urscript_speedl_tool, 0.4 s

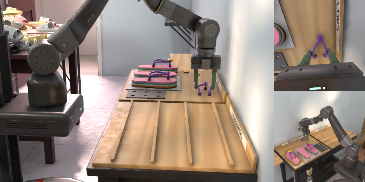R 264 415 1405, 0 100 0, 99 0 -14, 54. Base. Camera 459, 0 30 96, 100 1 0

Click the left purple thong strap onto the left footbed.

speedl(in_tool([0.002, -0.001, -0.030, 0.01, 0.00, 0.02]), a=5)
rq_move(152)
set_base([0.000, 0.000, 0.000])
